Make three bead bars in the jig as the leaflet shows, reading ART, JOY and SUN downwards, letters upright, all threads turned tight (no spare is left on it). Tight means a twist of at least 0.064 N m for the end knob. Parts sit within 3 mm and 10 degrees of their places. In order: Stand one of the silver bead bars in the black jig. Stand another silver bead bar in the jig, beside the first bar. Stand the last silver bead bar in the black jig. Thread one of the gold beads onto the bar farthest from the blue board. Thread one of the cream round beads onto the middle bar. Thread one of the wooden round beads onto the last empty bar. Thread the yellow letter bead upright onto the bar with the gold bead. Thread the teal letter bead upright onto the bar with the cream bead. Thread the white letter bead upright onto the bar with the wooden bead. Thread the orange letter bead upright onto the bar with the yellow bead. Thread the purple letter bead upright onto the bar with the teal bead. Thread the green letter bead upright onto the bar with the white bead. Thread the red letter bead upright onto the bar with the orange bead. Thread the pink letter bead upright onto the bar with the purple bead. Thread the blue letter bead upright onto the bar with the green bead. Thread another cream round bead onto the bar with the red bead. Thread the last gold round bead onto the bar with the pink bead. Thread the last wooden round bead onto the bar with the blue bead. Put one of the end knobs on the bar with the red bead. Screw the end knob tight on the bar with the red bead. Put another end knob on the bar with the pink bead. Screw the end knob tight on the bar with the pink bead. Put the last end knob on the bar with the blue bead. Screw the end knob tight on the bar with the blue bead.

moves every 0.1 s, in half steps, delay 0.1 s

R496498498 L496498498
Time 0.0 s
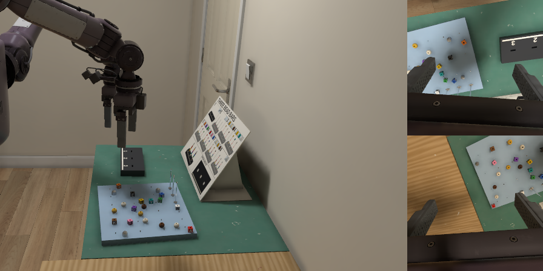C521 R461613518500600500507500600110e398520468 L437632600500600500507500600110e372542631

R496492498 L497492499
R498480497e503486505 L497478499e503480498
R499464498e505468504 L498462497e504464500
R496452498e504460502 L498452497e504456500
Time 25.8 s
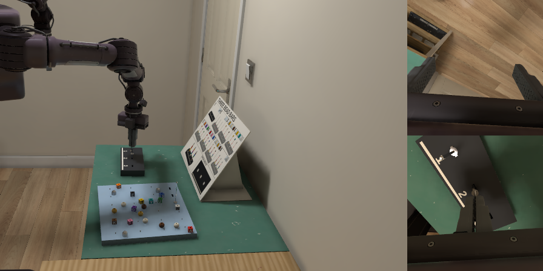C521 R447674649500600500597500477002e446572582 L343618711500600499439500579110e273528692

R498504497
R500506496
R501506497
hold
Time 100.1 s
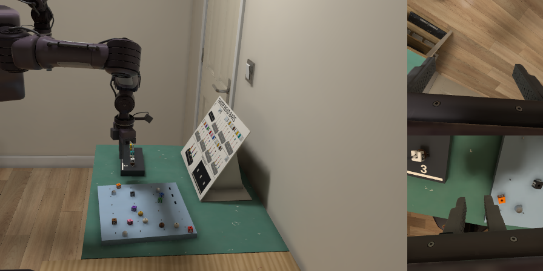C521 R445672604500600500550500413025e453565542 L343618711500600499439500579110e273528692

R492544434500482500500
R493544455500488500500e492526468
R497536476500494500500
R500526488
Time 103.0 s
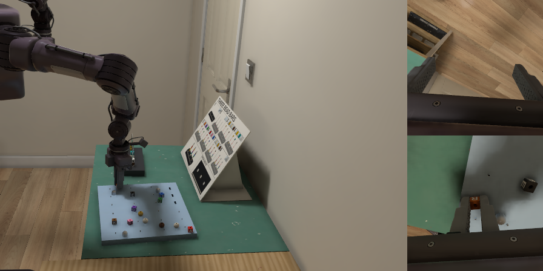C521 R444689591500600500554500416013e451574532 L343618711500600499439500579110e273528692

R498476501
R497458511500502500500
R495450541500510500500
R491452572500516500500
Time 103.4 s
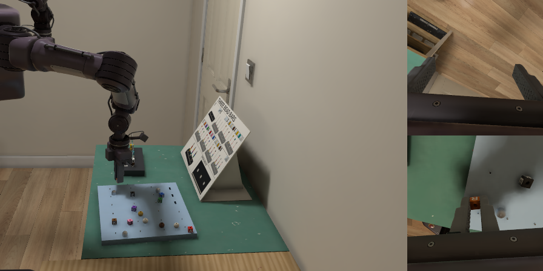C521 R444683593500600500553500415013e451572531 L343618711500600499439500579110e273528692

R491456595500520500500
R490462605500522500500e511492597
R489462608500522500500e504490606
R491462607500520500500
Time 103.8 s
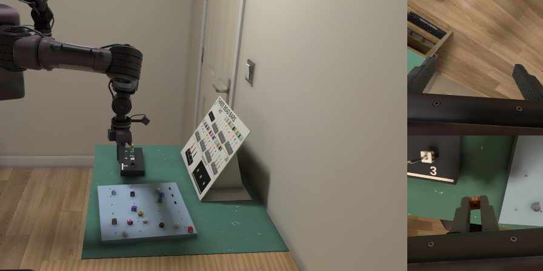C521 R442673615500600500539500408013e453570547 L343618711500600499439500579110e274528692

R494462607500518500500
R496462606502516499500
R503464607502512499500e475482600
R509464605500510500500e464472605 Le505500504
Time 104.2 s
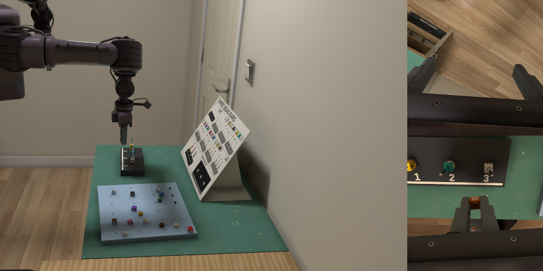C521 R440665639500600500527500404013e451569569 L343618711500600499439500579110e273528692

R512466599e457478597
R512472587502504499500
R514484571
R511502552502502499500
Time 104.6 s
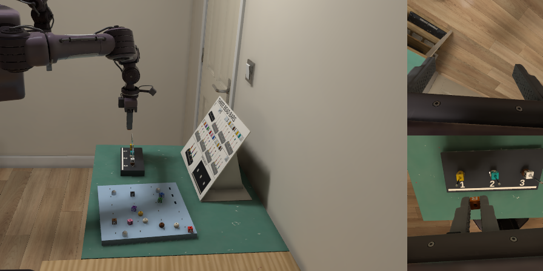C521 R443659661500600500522500402013e442564589 L343618712500600499439500579110e273529692

R505516527
R503520508
R502512499
hold
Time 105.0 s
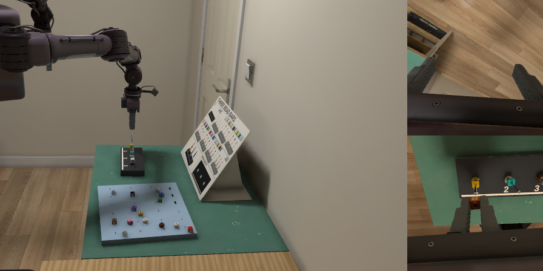C521 R444662667500600500521500402013e437567597 L343618711500600499439500579110e273528692

hold
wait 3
R500498496
R499498494
hold
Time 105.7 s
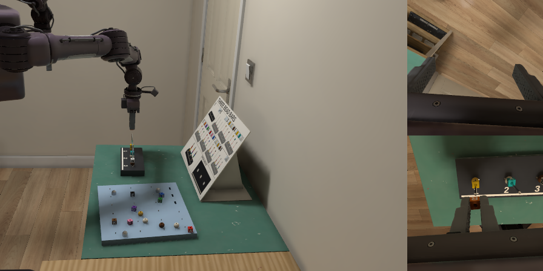C521 R444662667500600500521500402013e437567597 L343618711500600499439500579110e273529692

hold
hold
R501512497500502500500
R501526497
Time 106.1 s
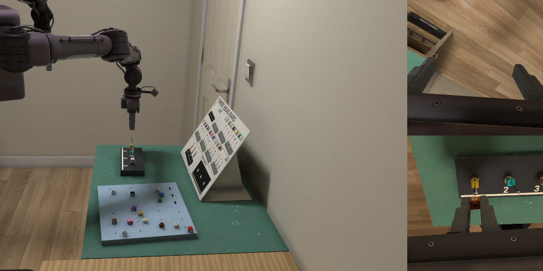C521 R444662667500600500521500402013e437567597 L343618711500600499439500579110e273529692

R501526497
R501516497
R500508496
R500502496
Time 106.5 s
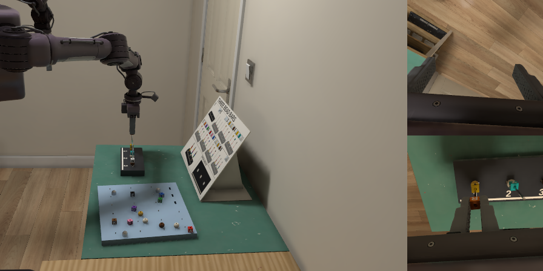C521 R444668667500600500521500402013e436570598 L343618711500600499439500579110e273529692

hold
hold
R500524496
R498548497
R499550498
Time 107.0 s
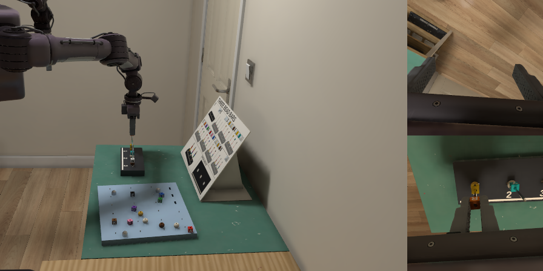C521 R444670666500600500521500402013e436572598 L343618711500600499439500579110e273529692

R501536497
R500520496
hold
hold
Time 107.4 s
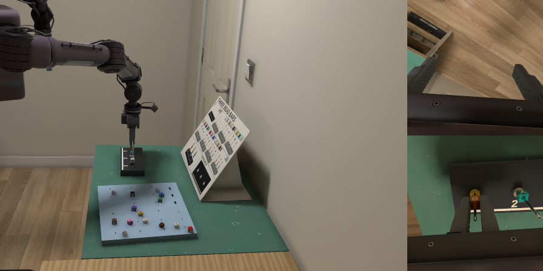C521 R444679667500600500521500402013e434577600 L343618711500600499439500579110e273529692

hold
R498500497500500500512
hold
hold
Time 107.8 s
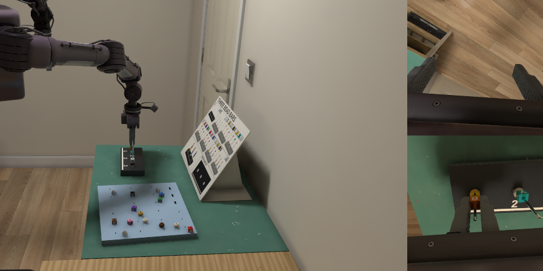C521 R444679667500600500521500402013e434577600 L343618711500600499439500579110e273529692

hold
hold
hold
R500494496
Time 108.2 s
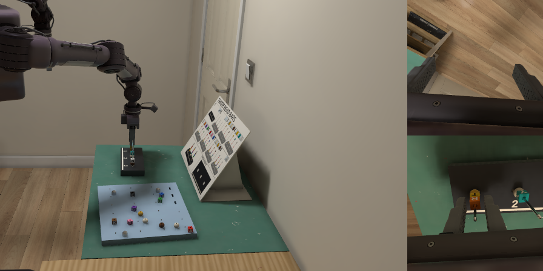C521 R444679667500600500521500402025e434577600 L343618711500600499439500579110e273529692

R500476496
R500454496
R499436494
R500430486
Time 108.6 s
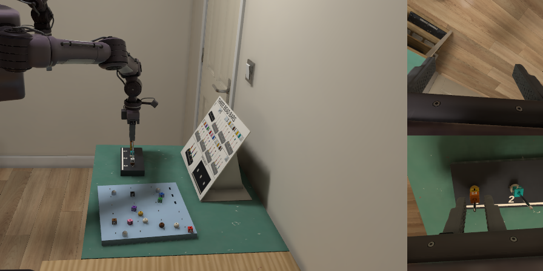C521 R444672666500600500521500402025e435574598 L343618711500600499439500579110e273529692

R506442456500504500500
R509460424500508500500e543468433 Le508498505
R513478400498512501500
R515490387499512503500
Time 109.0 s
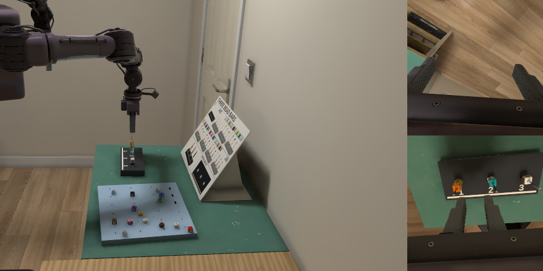C521 R446661655501600500517500401025e443566588 L343618711500600499439501579110e273528692

R515498384501512502500
R514504386500514500500
R514508386498514501500
R515512387498512501500e510498402
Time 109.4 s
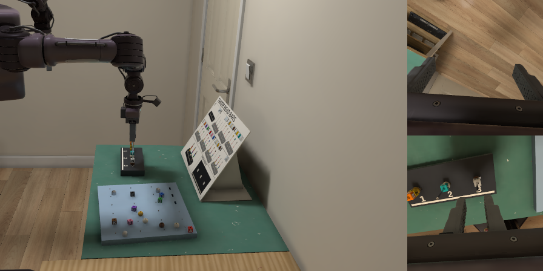C521 R450661630500600500506500400025e452564564 L343618711500600499439501579110e273529692

R516518386500512500500e501500403
R517520388500514500500
R516522386500514500500
R516526389500512500500
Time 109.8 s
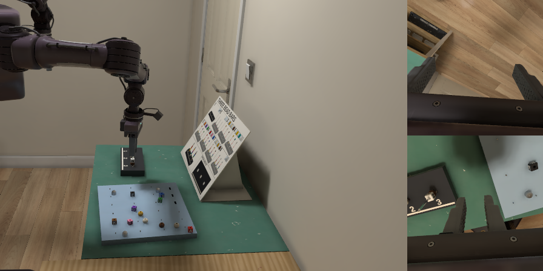C521 R454665605500600500496500400025e453565541 L343618711500600499439501579110e273529692

R516528389500512500500
R516528389498514501500
R517528391498514501500
R515528392500512500500
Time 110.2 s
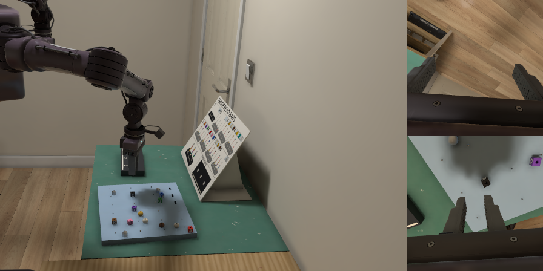C521 R458671581500600500486500401025e447568519 L343618711500600499439500579110e273529692

R515528399500512500500
R512530410500510500500
R509532431499508498500
R507534451499506498500
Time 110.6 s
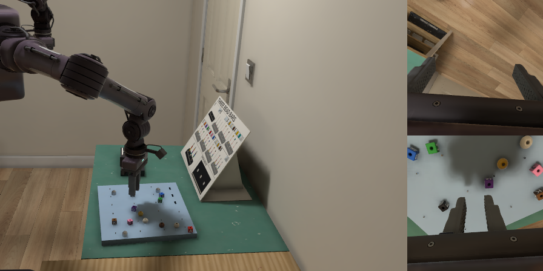C521 R462678560500600500478500403025e437570503 L343618711500600499439500579110e273528692

R505530474
R501522490
R499510498
R497502499
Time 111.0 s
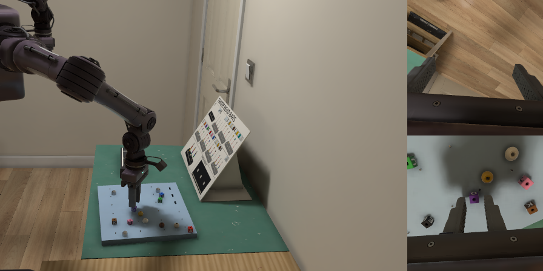C521 R463684555500600500476500403025e435571501 L343618711500600499439500579110e273528692

hold
hold
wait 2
R498498501
R499498503
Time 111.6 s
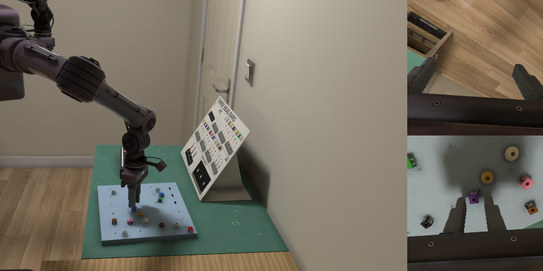C521 R463685555500600500476500403025e436571501 L343618711500600499439500579110e273528692

hold
hold
hold
R497508499500502500500
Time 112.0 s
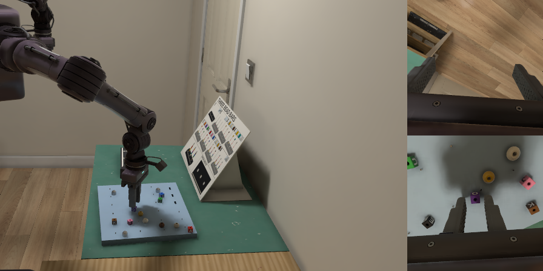C521 R463684555500600500476500403025e436571502 L343618711500600499439500579110e273528692

R496518498500504500500
R497520499500504500500
R500516500
hold
